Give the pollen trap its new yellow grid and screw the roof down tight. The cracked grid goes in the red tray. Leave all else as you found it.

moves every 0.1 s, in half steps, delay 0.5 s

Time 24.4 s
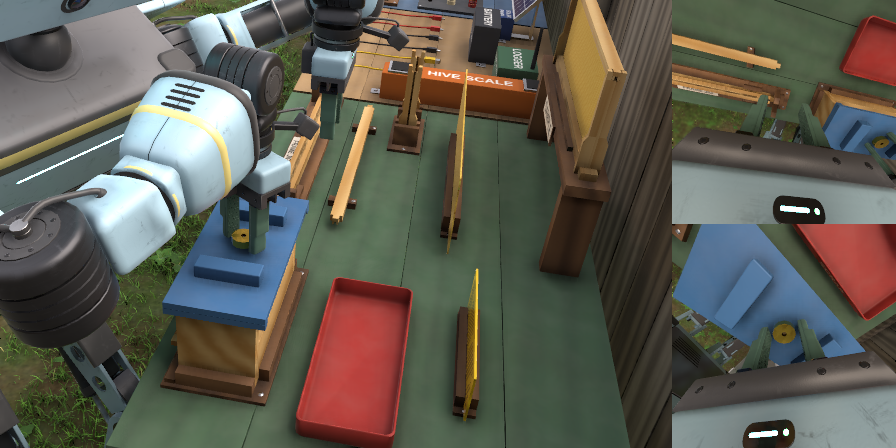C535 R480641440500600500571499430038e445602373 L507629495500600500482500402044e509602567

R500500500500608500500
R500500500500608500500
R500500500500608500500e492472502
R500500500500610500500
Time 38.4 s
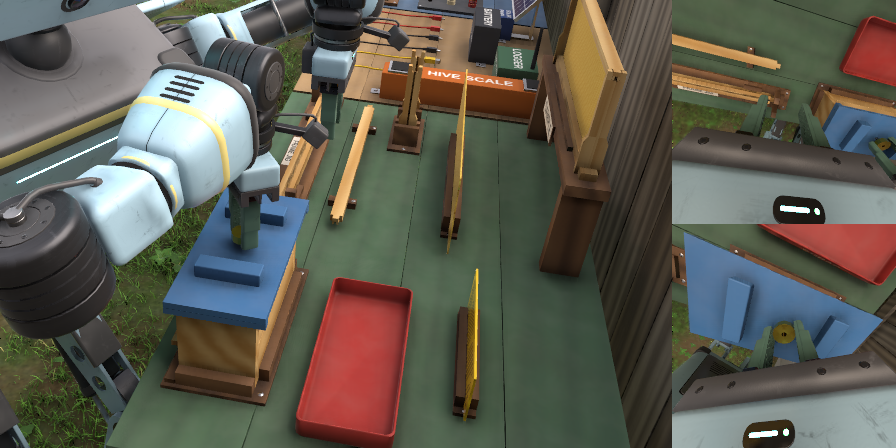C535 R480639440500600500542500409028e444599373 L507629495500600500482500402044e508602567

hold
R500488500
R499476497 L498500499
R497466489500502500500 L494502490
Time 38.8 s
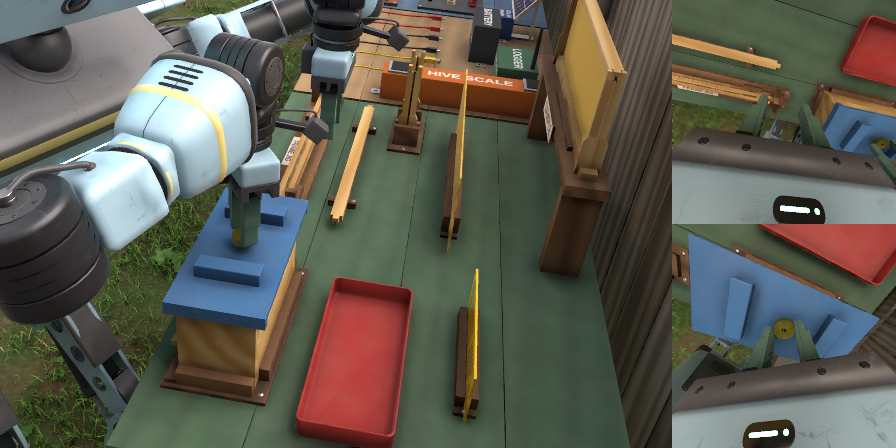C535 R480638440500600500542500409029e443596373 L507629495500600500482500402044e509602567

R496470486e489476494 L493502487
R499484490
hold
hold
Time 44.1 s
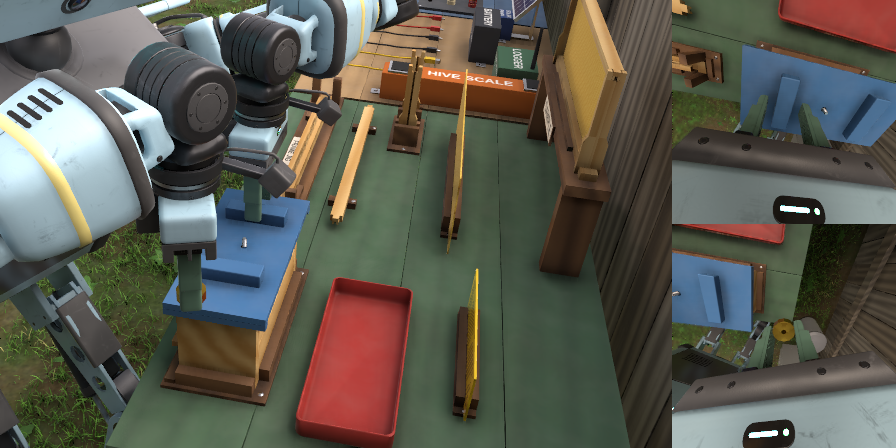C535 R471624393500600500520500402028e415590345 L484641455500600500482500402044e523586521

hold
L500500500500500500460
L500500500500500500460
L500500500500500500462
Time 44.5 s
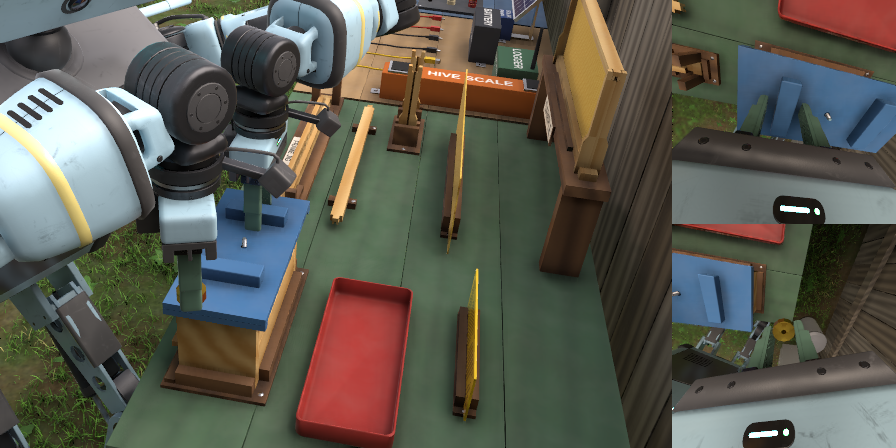C535 R471624393500600500520500402028e415590345 L484642455500600500482500402044e523587521

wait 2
L499490502
L499480502
L500470500
L500462500
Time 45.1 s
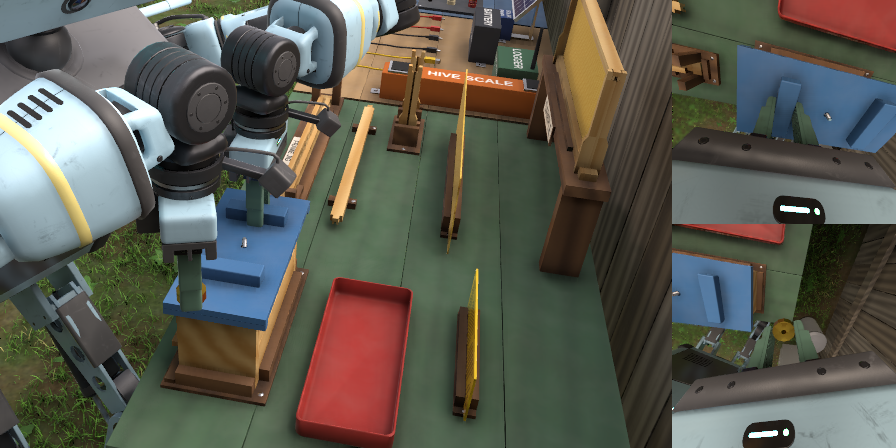C535 R471624393500600500520500402028e415590345 L484642455500600500482500402024e523587521

L504456505499500502500e491480513
L512456511
L530472528
L549490548
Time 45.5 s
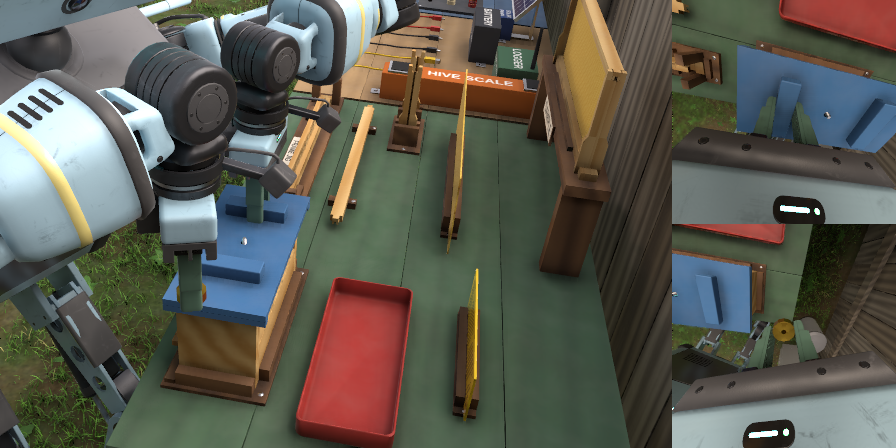C535 R471624393500600500520500402028e415590345 L484640455500600500482500402024e523586522

L567498564e491534591
L578500575e483540598
L580500578e478544595
L580500578499500497500e473544586
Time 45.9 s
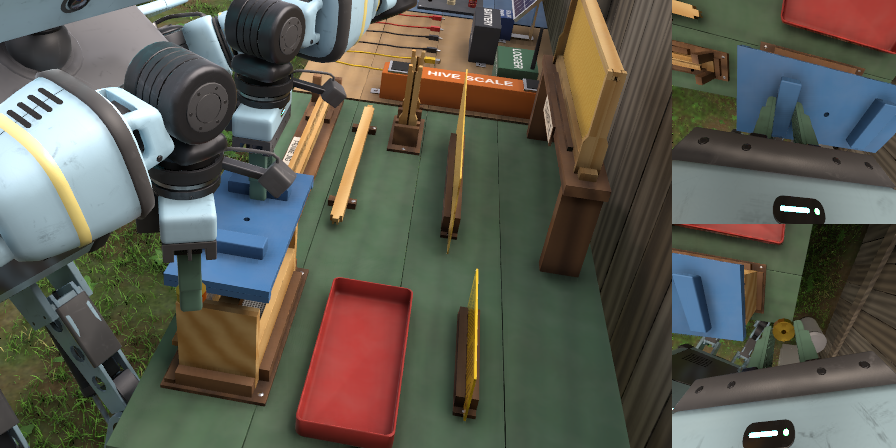C535 R471624393500600500520500402028e415590345 L486631457500600500481500402024e521584527

L579504576e471544578
L579514573e469542570
L575530571
L571548566
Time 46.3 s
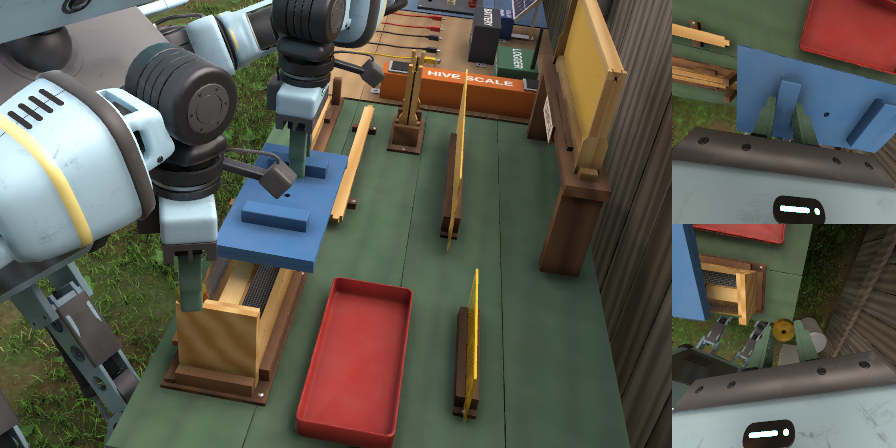C535 R471624393500600500520500402028e415590345 L501630472499600500482500402024e518593547

L567564562
L562574557
L557576554
L555578553
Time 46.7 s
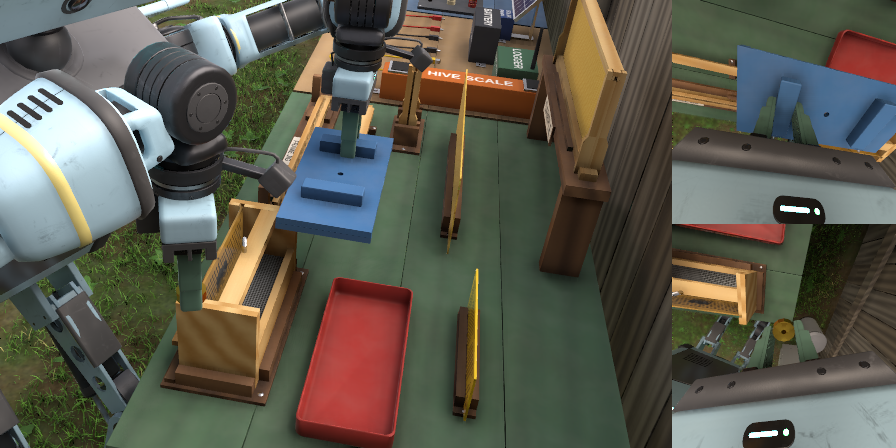C535 R471624393500600500520500402028e415590345 L520634490500600499481499402024e512603563

L548578545
L537576532
L519564515
L506550506
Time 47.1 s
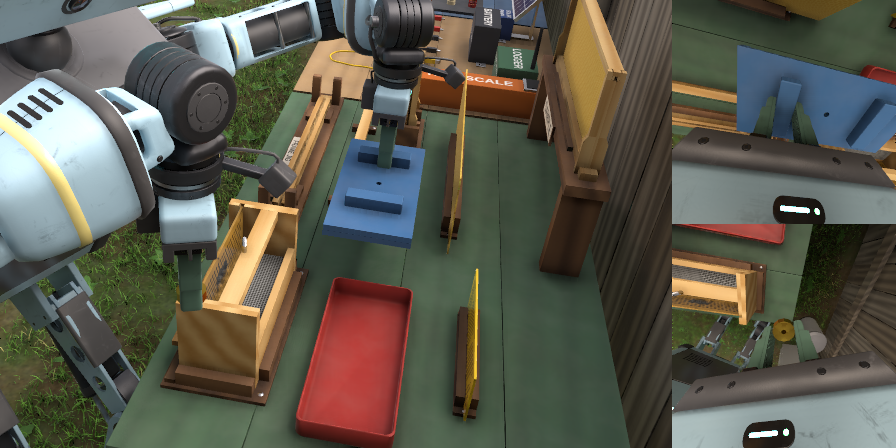C535 R471624393500600500520500402028e415590345 L532647502500600500481500402024e505611573

L500534500
L498522499
L500510500
L501502498
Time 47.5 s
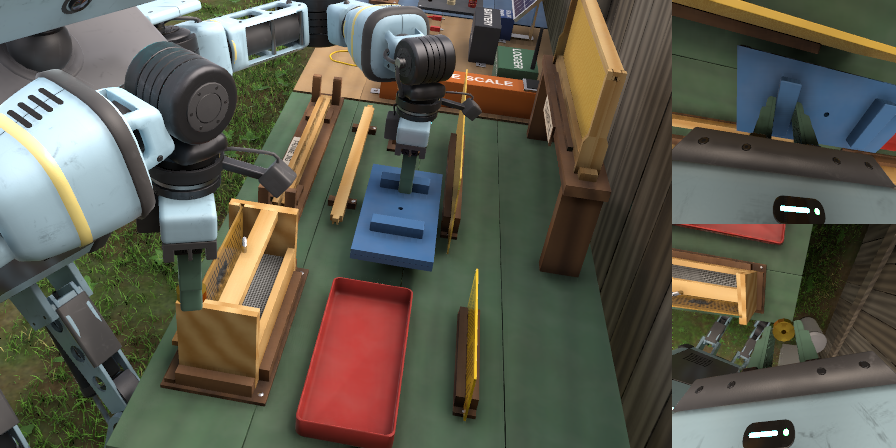C535 R471624393500600500520500402028e415590345 L541666511500600500481500402024e501615576

hold
hold
L500502500500500500511
hold
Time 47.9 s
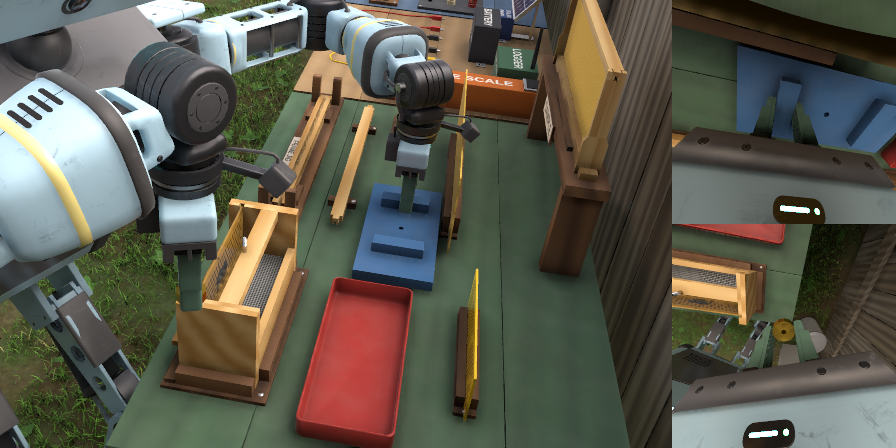C535 R471624393500600500520500402028e415590345 L541671511500600500481500402024e501615577

hold
hold
L500498500
L500488500
L498476499
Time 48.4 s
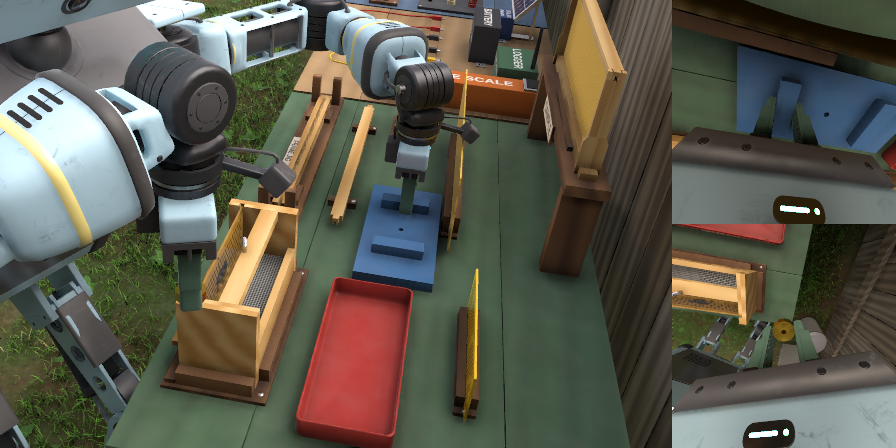C535 R471624393500600500520500402028e415590345 L542672511500600500481500402035e501615576

L494462494500496500500
L488452489500492500500
L474452472500482500500
L458456456500472500500
L442452443500464500500e525480475
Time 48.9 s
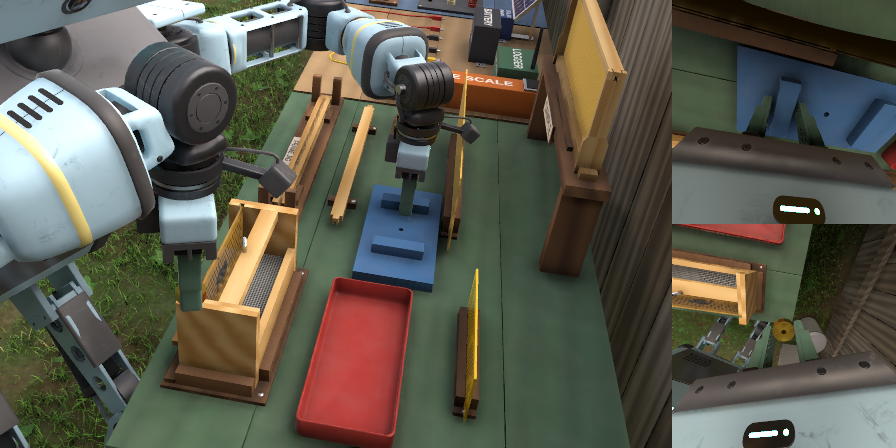C535 R471624393500600500520500402028e415590345 L541669511500600500481500402035e501615576

Re497496501 L435448435499458502500e530472466
L431446430499456502500
L431444430499454502500
L431444430499454502500
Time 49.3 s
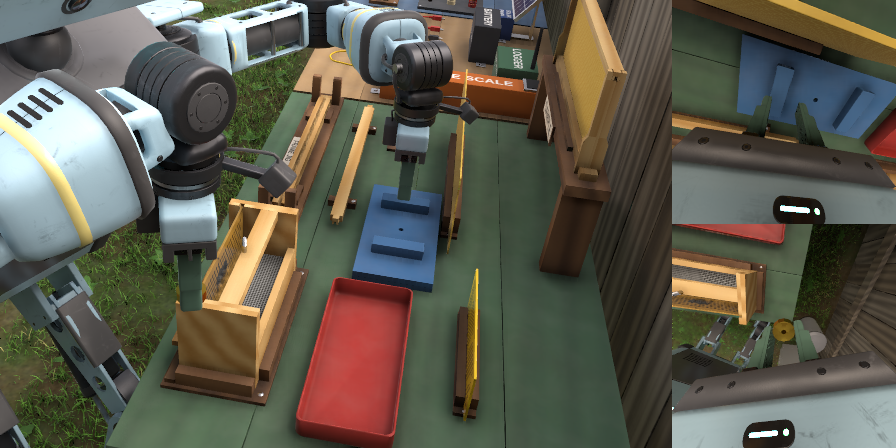C535 R471624393500600500520500402028e415590345 L537660506500600500492500400035e503614574

L429450429499454502500
L428456427499452502500e534446425
L428462424499450502500e531444419
L426472423499450502500e526444411
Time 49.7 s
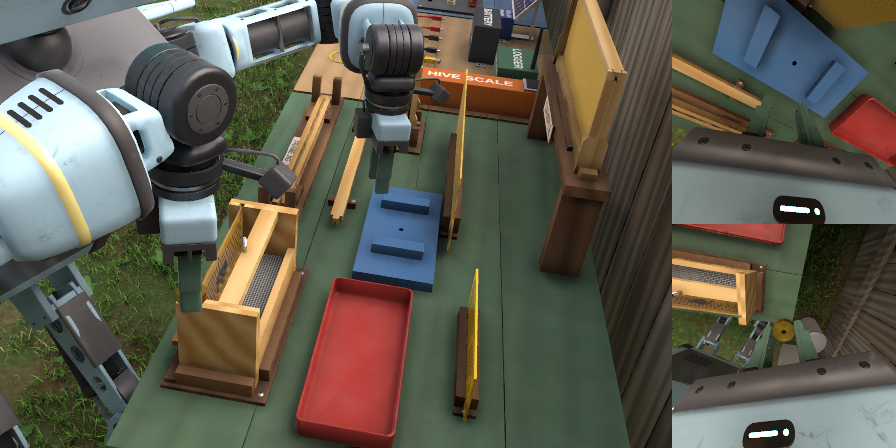C535 R471624393500600500520500402028e414590345 L521647490501600500527499404035e511607565

L422484421499448502500e519444403
L421494420499448502500e513446398
L421500420499448502500e504448393
L424500422499450502500e496452395
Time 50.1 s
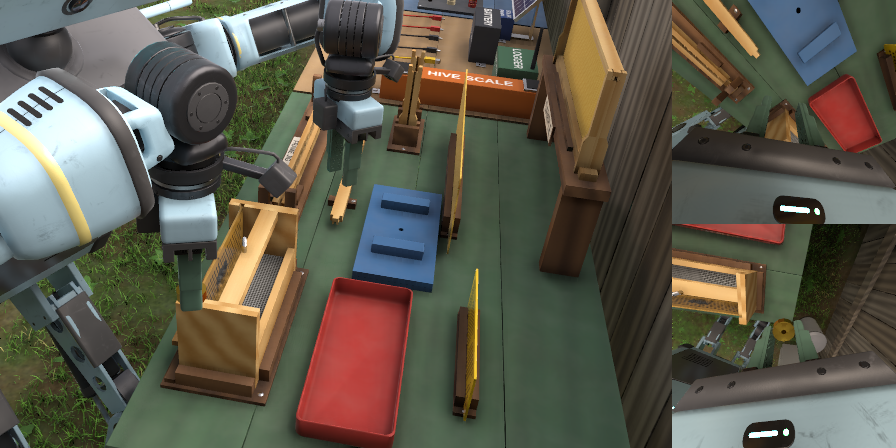C535 R471624393500600500520500402028e414590345 L506637474501600500559499419035e518596549

L430502428499452502500e489460400
L441502438499460502500e492482411
L453500452499468502500e496496432
L470502468499478502500
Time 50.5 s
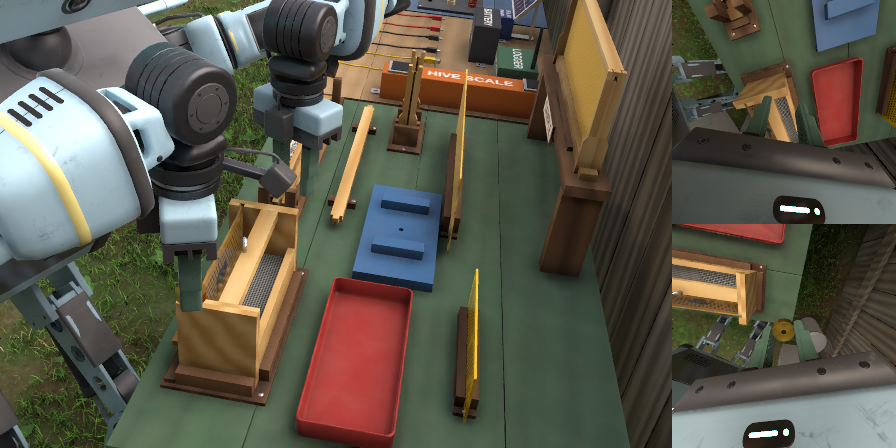C535 R471624393500600500520500402028e414589345 L491635459501600500583500444035e521583526

L483502481497488501500
L493500492498494499500
hold
L500500500
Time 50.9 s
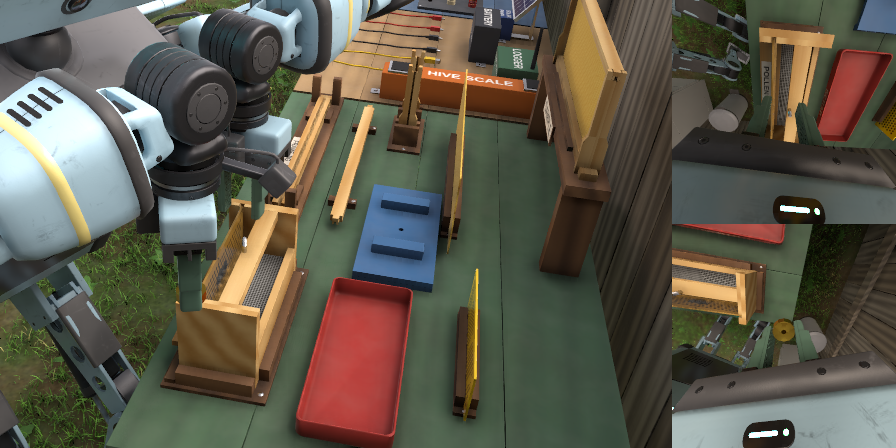C535 R471624393500600500520500402028e414590345 L476635445500600501596500473035e519578506

hold
hold
L500510500500500500481
L500522500
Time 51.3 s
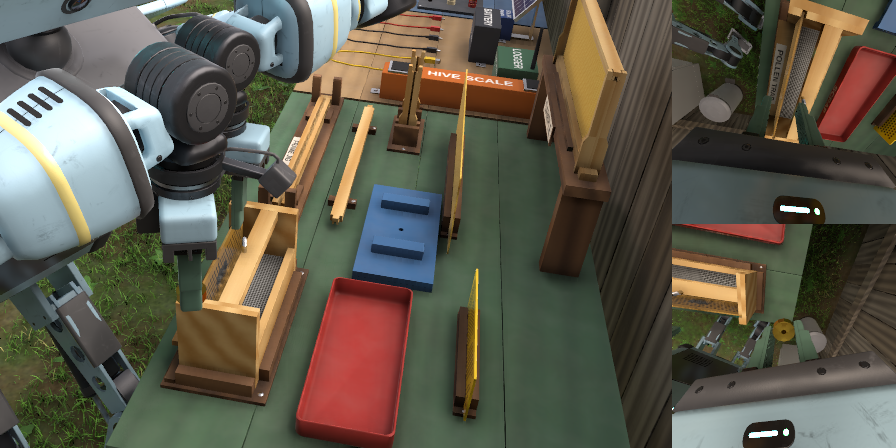C535 R471624393500600500520500402028e414590345 L473635441501600500598499482035e518577503

L500542500
L501556498
L501554498499498502500
L500546500
L500536500500500500500
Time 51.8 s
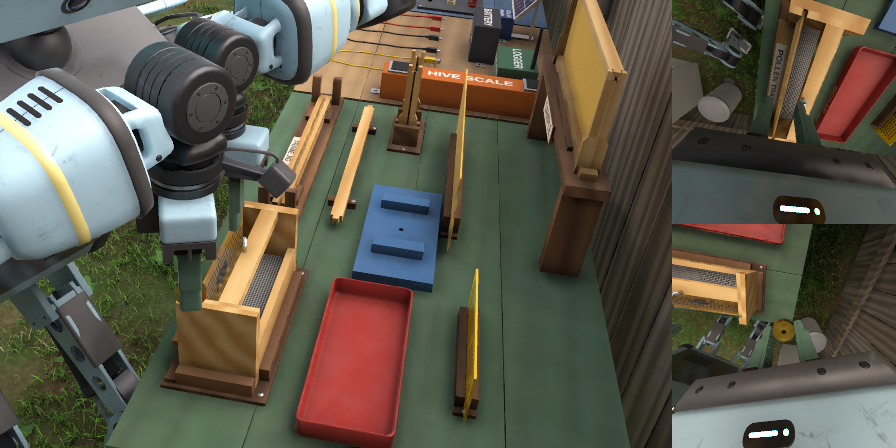C535 R471624393500600500520500402028e414590345 L473638441500600500598500482016e519578502

L500526500e501506494
L500512500
hold
hold
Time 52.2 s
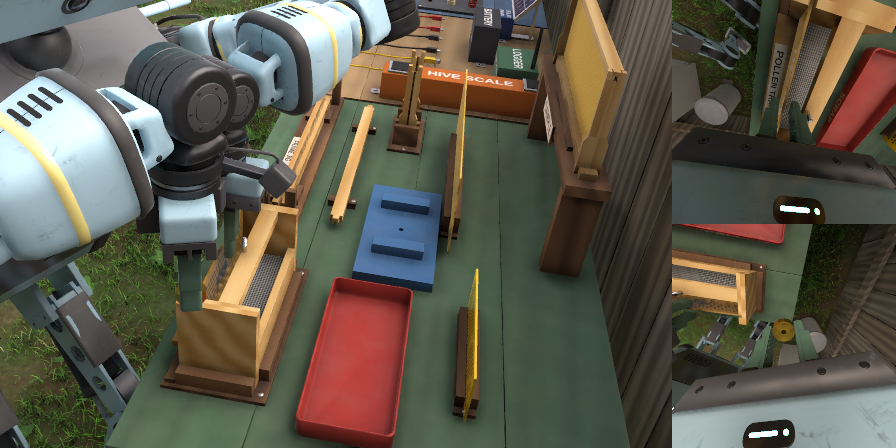C535 R471624393500600500520500402028e414590345 L473649441500600500598500483016e521584500

L500500500500500500485
hold
hold
hold
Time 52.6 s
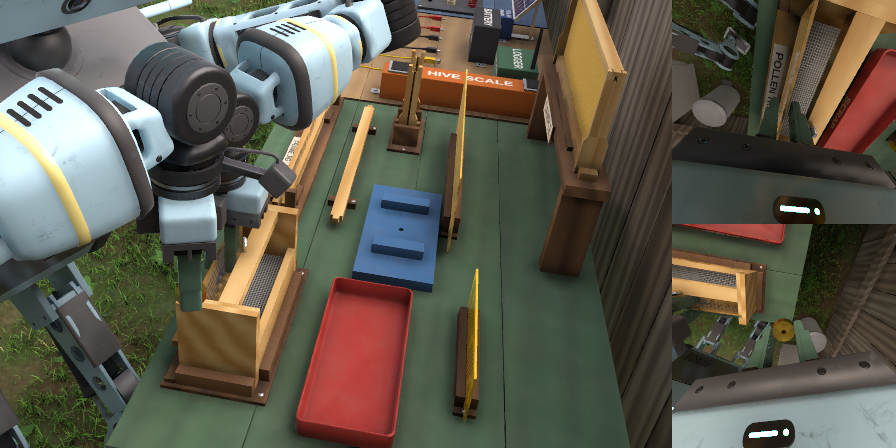C535 R471624393500600500520500402028e414590345 L473652441500600500598500482016e521585499

L500494500
L500484500
L500466500
L500446500
L500432500
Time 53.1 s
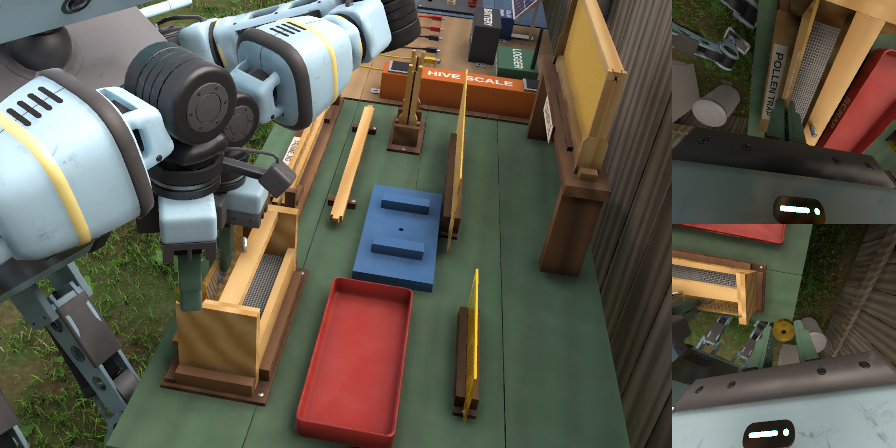C535 R471624393500600500520500402028e414590345 L473652441500600500598500482002e521585499

L500424500
L503424499e484464516
L510432499
L530450496
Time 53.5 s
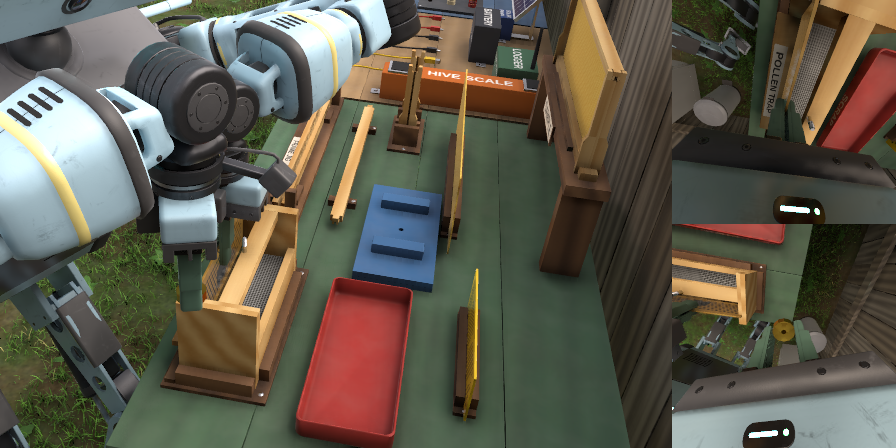C535 R471624393500600500520500402028e414590345 L473647441500600500598500482002e520582501

L555474491
L578492486
L596500482
L604512477499500493500e512520511
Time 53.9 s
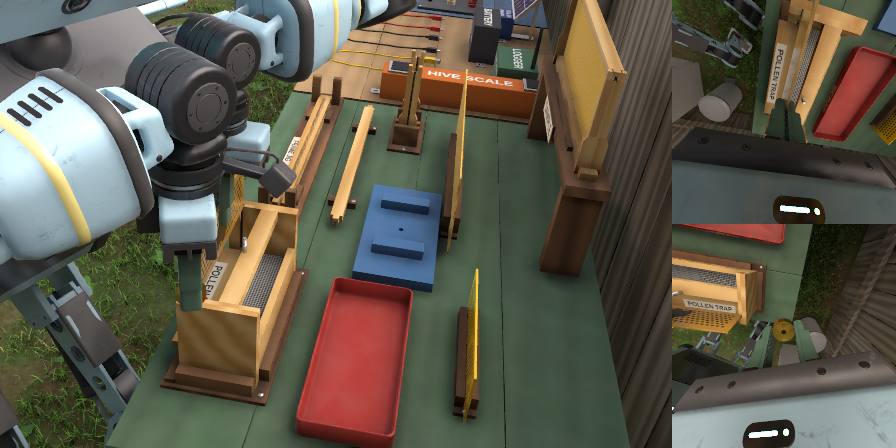C535 R471624393500600500520500402028e414590345 L473631441500600500598500482002e517575504

L602530472497500485500e510518503
L589550467495500477500e509522491
L577572463493500467500e508522482
L567582461493502459500e505520473
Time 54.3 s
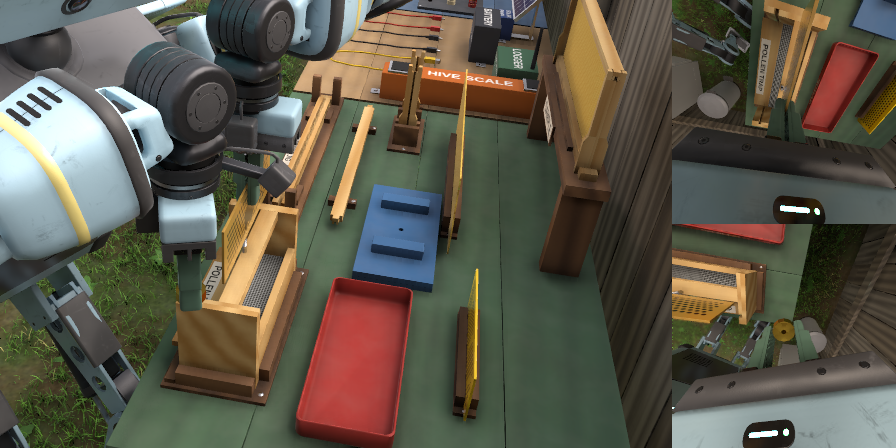C535 R471624393500600500520500402028e414590345 L490626438499600500598501482002e520579508

L560584462493502459500e504520468
L551576464492500464500
L541560470493502471500
L528544479494502478500
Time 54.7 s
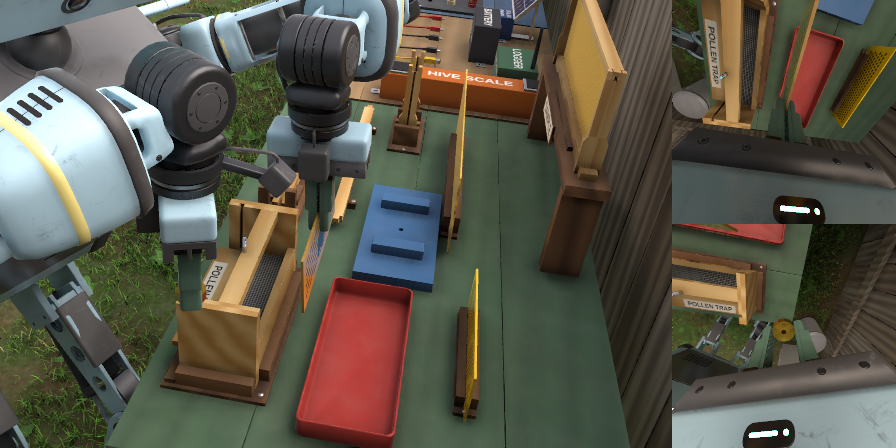C535 R471624393500600500520500402028e414590345 L508634432512599498598488483002e522583507

L517528486497500485500
L508514493498500492500
L504506497
hold
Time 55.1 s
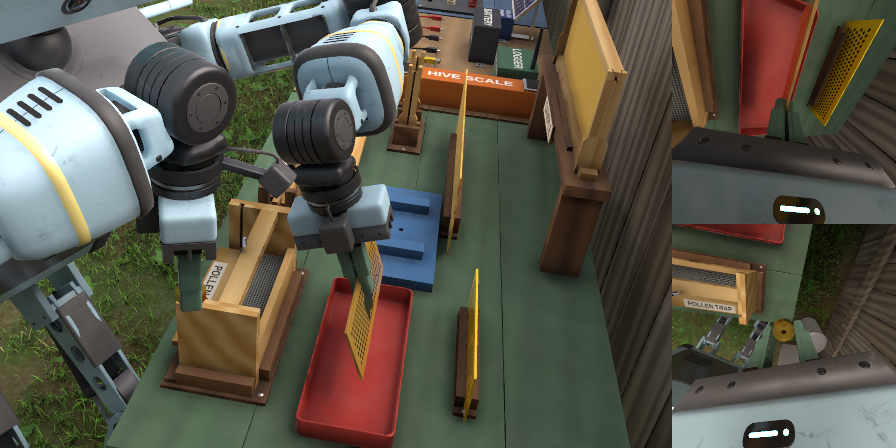C535 R471624393500600500520500402028e414590345 L521651424539592493590461483002e523588500

hold
hold
hold
L501510498501498498500
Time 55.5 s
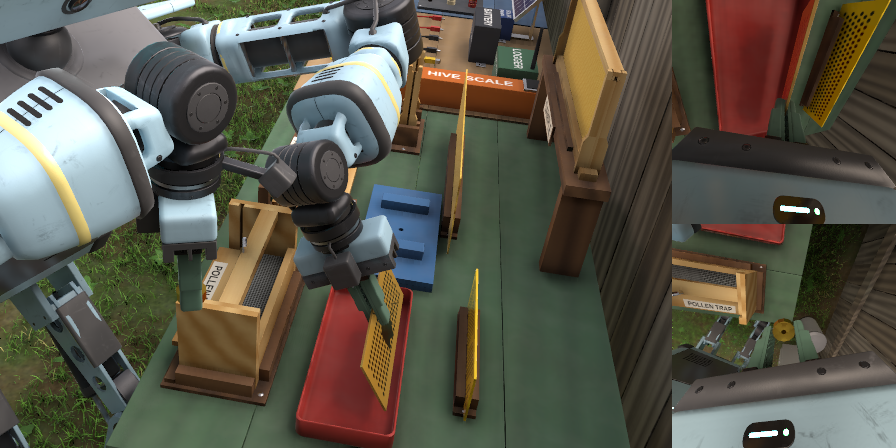C535 R471624393500600500520500402028e414590345 L524656422547588491586452484002e523590498

L501520498
L502528501500496500500
L501530503498496499500
L502528501
L500522500500498500500
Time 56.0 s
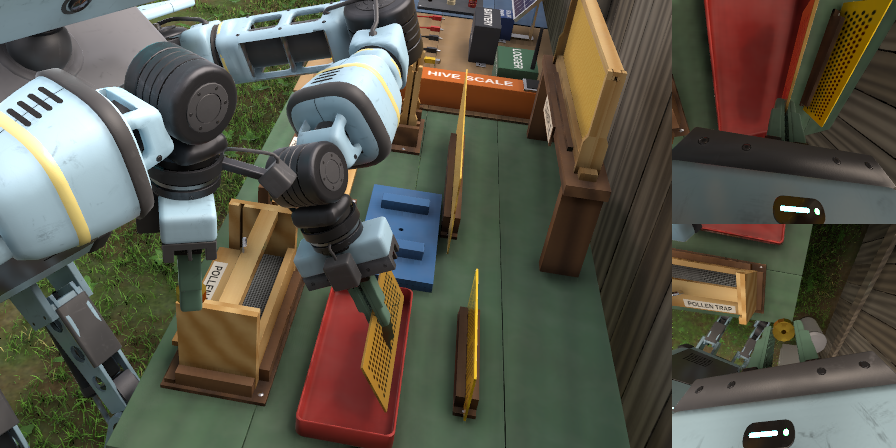C535 R471624393500600500520500402028e414590345 L524657422547588491586452484002e523590497

L500512500
hold
hold
L500500500500500500540
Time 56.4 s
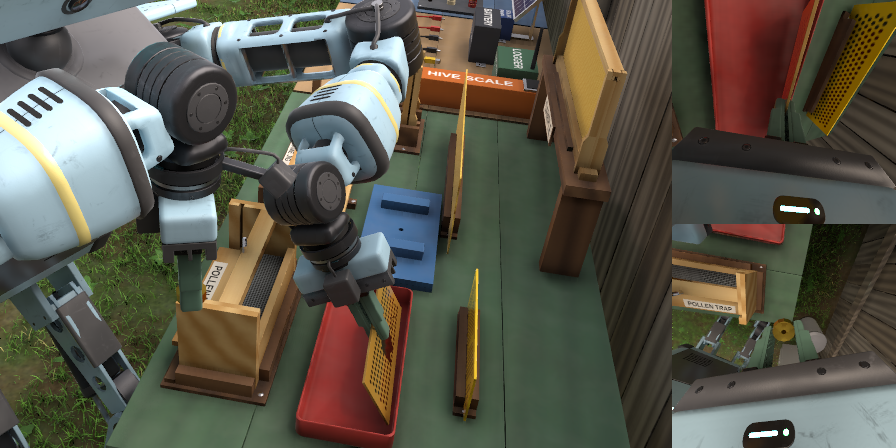C535 R471624393500600500520500402028e414590345 L525663422548587492586451486002e524594496

L500500500500500500540
L500500500500500500540
L500500500500500500540
L500500500500500500540
L500500500500500500540
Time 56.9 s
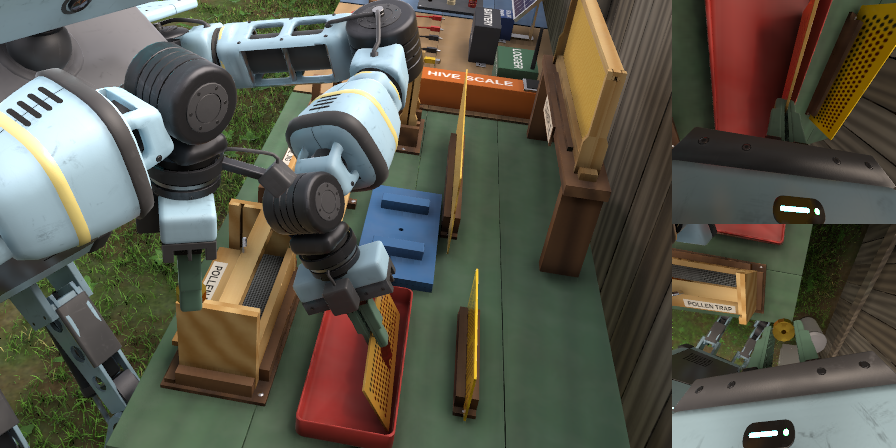C535 R471624393500600500520500402028e414590345 L525665422548587492586451487002e524595495

L500500500500500500540
L500500500500500500527
hold
hold
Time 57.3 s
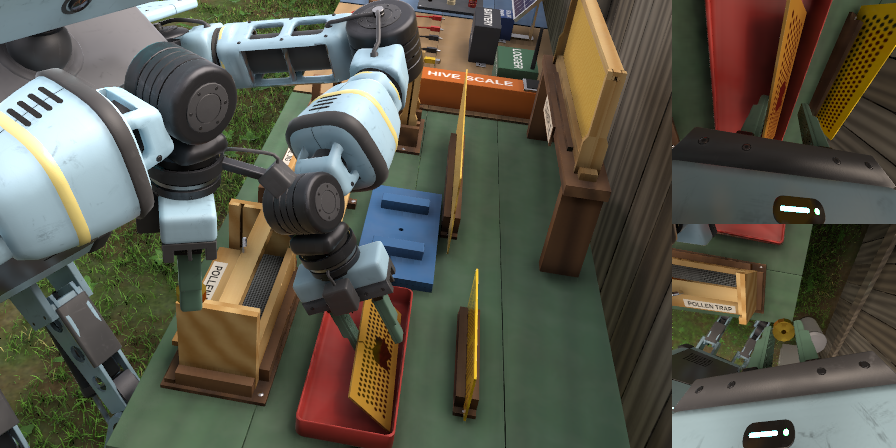C535 R471624393500600500520500402028e414590345 L525665422548587493586451487064e524595495

L497496501
L493490501
L487478502
L480464503
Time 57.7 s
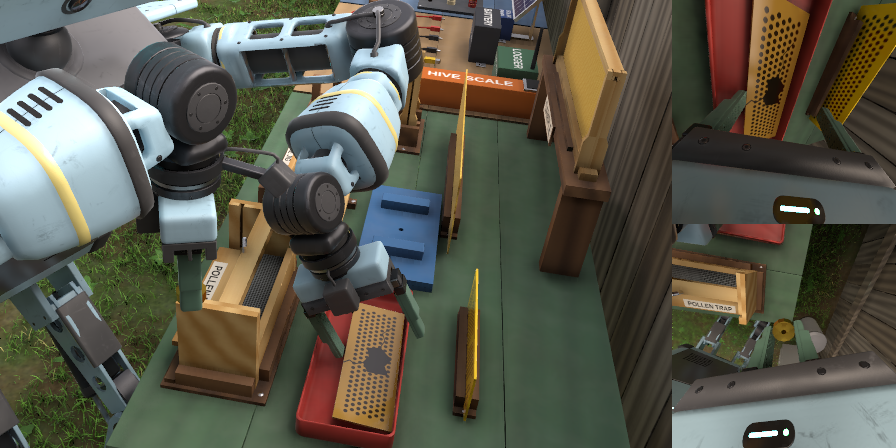C535 R471624393500600500520500402028e414590345 L525665422548587493586451487105e524595495

L484460505500500504500
L494462506503502511500e498478517
L512472511505502521500e502488529
L531482515504502530500
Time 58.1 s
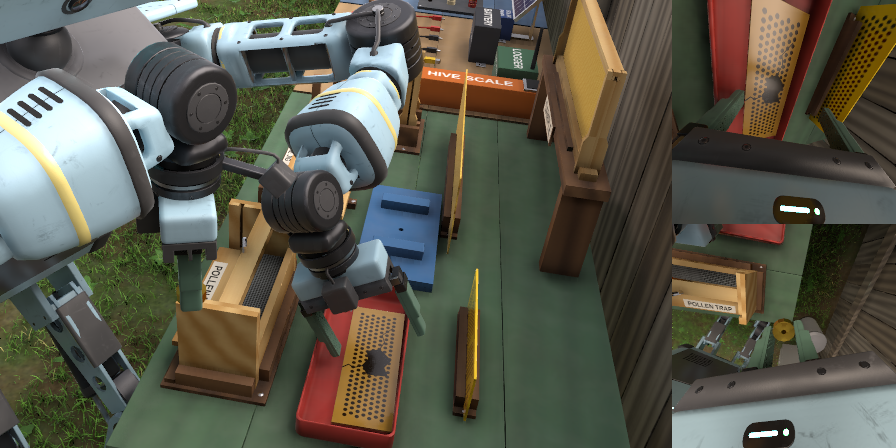C535 R471624393500600500520500402028e414590345 L524663422548587493586451487105e523593495

L543488517506502535500
L549486518507502541500
L546486516506502540500
L540488515505502532500
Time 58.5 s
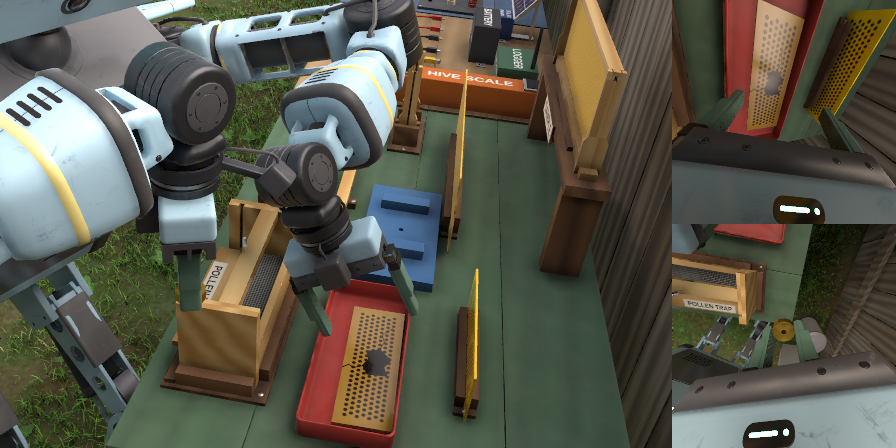C535 R471624393500600500520500402028e414589345 L522654424541591494590459485105e523589499

L528492511504502523500
L518494505502502513500
L510496503501502507500
L504500502501500503500
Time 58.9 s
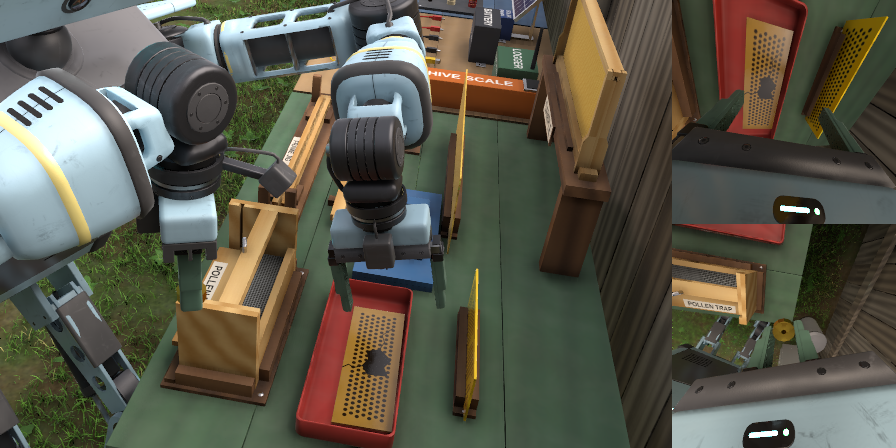C535 R471624393500600500520500402028e414590345 L531652427516599498597483483105e525594506

hold
hold
hold
hold
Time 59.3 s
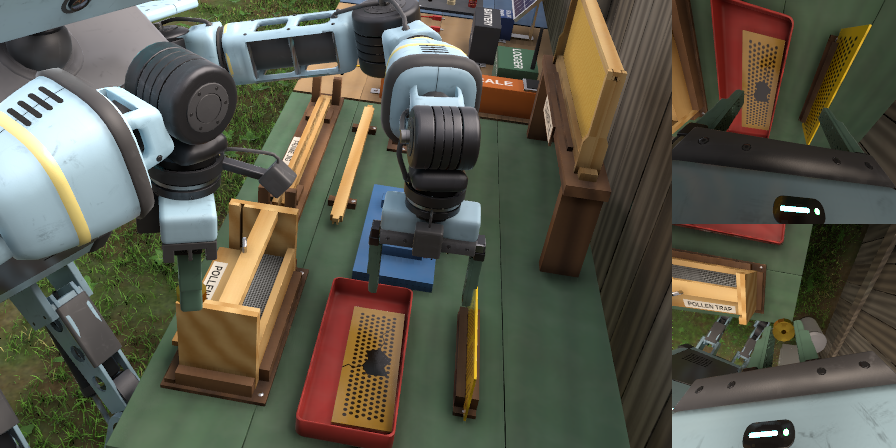C535 R471624393500600500520500402028e414590345 L537650429500600499598500481105e526596505

L510502499500500500460
L524506497500500500460
L546512495500500500460
L564518492500500500460
L567522491500498500460
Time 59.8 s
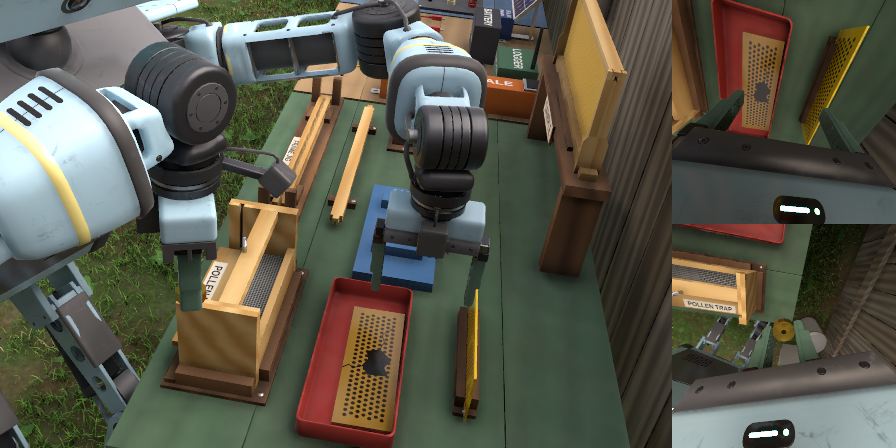C535 R471624393500600500520500402028e414590345 L537650429500600500598500482105e526596505

L561526492500498500471
L539532496
L514538499
L503534499
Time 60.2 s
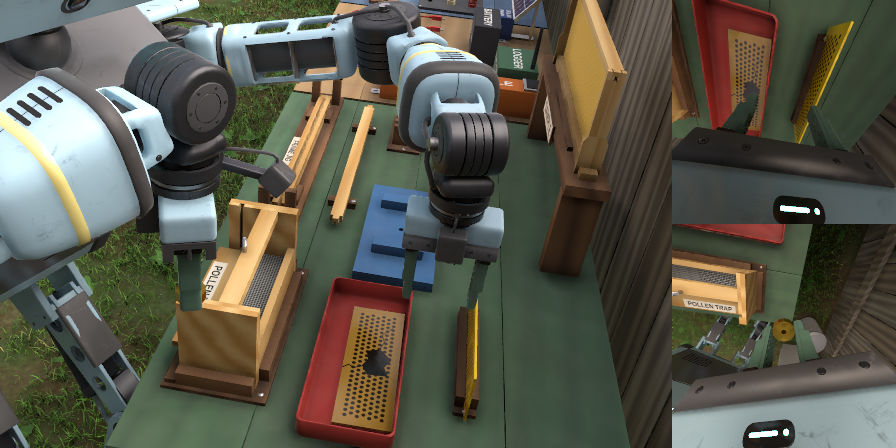C535 R471624393500600500520500402028e414590345 L546652428500600500598500481055e526598502

L500526500
L501512498
L500504500
hold
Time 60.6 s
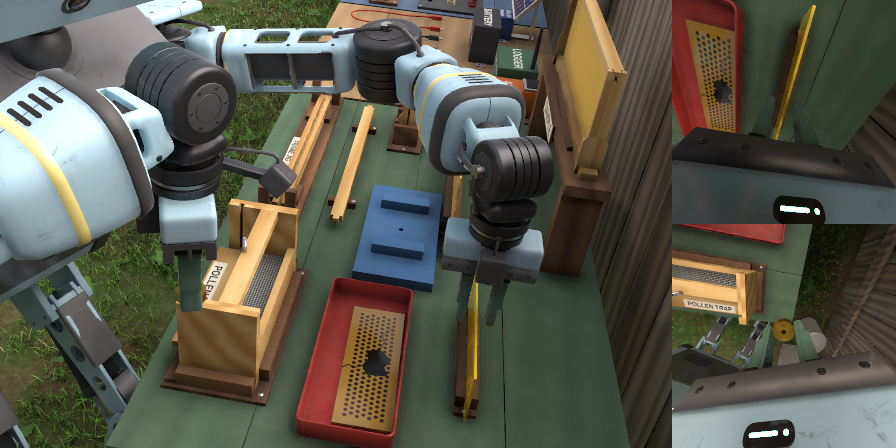C535 R471624393500600500520500402028e414590345 L555660427500600500598500482026e526603498

hold
L500500500500500500474
hold
hold
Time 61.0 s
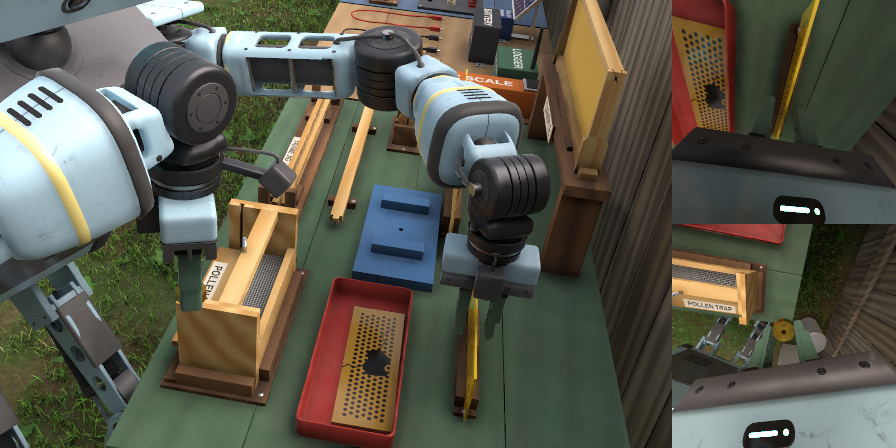C535 R471624393500600500520500402028e414590345 L555663427500600500598500482026e526604498

hold
L500498500
L500490500
L500478500
Re498500499 L498460499e496474500
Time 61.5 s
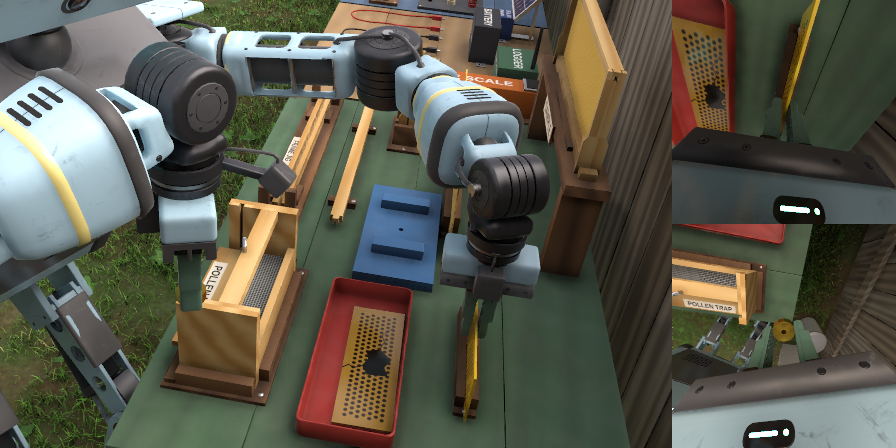C535 R471624393500600500520500402028e414590345 L555663427500600500598500482003e526604498

L493448501
L475446504
L450450509503500499500
L427450512
